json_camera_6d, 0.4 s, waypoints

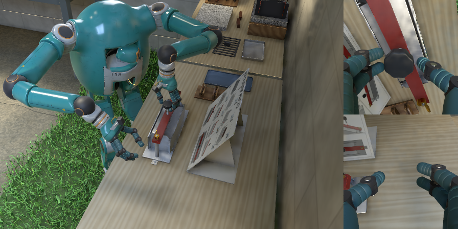R -125 124 1183, 73 65 22, -34 62 -70, 45, tips 0 -31 146, 12 30 146, -12 31 146. L -20 -44 1385, -1 75 66, -75 -44 49, 46, tips 0 32 146, 12 -32 147, -12 -31 147. Base. Camera 1066, 3 -74 -67
{"right": {"position": [-0.125, 0.124, 1.183], "rotation": [0.594, -0.438, -0.675, -0.339, 0.625, -0.703], "gripper": 0.045, "thumb": [0.000, -0.031, 0.146], "index": [0.012, 0.030, 0.146], "middle": [-0.012, 0.031, 0.146]}, "left": {"position": [-0.020, -0.044, 1.385], "rotation": [-0.658, 0.490, -0.572, -0.753, -0.439, 0.489], "gripper": 0.046, "thumb": [0.000, 0.032, 0.146], "index": [0.012, -0.032, 0.147], "middle": [-0.012, -0.031, 0.147]}, "base": [0.000, 0.000, 0.000]}

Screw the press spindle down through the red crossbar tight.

{"right": {"position": [-0.125, 0.124, 1.183], "rotation": [0.594, -0.438, -0.675, -0.339, 0.625, -0.703], "gripper": 0.045, "thumb": [0.000, -0.032, 0.145], "index": [0.012, 0.031, 0.146], "middle": [-0.012, 0.030, 0.146]}, "left": {"position": [-0.018, -0.045, 1.386], "rotation": [-0.648, 0.495, -0.578, -0.761, -0.433, 0.483], "gripper": 0.023, "thumb": [0.000, 0.022, 0.144], "index": [0.012, -0.023, 0.146], "middle": [-0.012, -0.025, 0.147]}, "base": [0.000, 0.000, 0.000]}
